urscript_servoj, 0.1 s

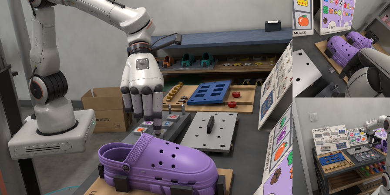R joints 35 7 107 -57 58 63, 472 -406 883, 1 -2 -100, 0 -100 2, 24, tips 21 35 176, 22 99 178, 9 62 105, -14 57 94, -30 56 84. Torso joints 333. Base. Camera 481 -1199 1224, -3 95 -31, 99 0 -11
servoj([0.6032, 0.1138, 1.8696, -0.9909, 1.0192, 1.0946])
rq_move(210)
set_thumb([0.021, 0.035, 0.176])
set_index([0.022, 0.099, 0.178])
set_middle([0.009, 0.062, 0.105])
set_ring([-0.014, 0.057, 0.094])
set_little([-0.030, 0.056, 0.084])
set_torso([0.333])
set_base([0.000, 0.000, 0.0000])

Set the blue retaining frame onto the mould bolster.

servoj([0.5975, 0.1054, 1.8685, -0.9835, 1.0199, 1.0752])
rq_move(200)
set_thumb([0.022, 0.028, 0.176])
set_index([0.022, 0.105, 0.178])
set_ring([-0.014, 0.057, 0.093])
